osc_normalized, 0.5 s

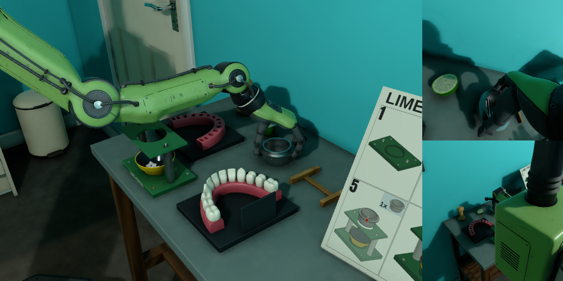R 641 -404 25, 1 0 -100, 81 -59 1, 69, tips 16 -4 125, 21 78 125, 4 80 125, -12 76 121. Base. Camera 24 -1061 589, 47 72 -51, 81 -58 -7

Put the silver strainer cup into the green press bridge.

[-0.025, 0.014, 0.215, 0.002, 0.003, -0.049, -0.13, -0.006, -0.005, 0.001, 0.000, 0.000, 0.000, 0.000, 0.000, 0.000, 0.000, 0.000, 0.000, 0.000, 0.000, 0.000]
